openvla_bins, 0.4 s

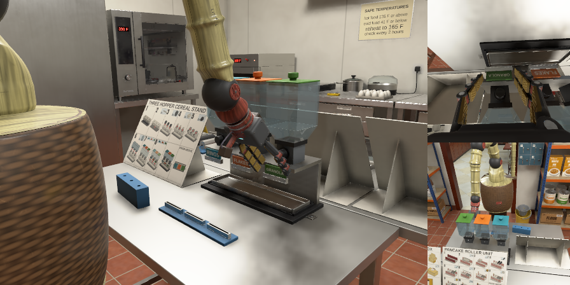R 153 62 892, 50 61 62, -68 -17 72, 80. Base. Camera 435, -2 -97 -24

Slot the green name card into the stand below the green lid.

88 110 113 130 131 122 232 128 128 128
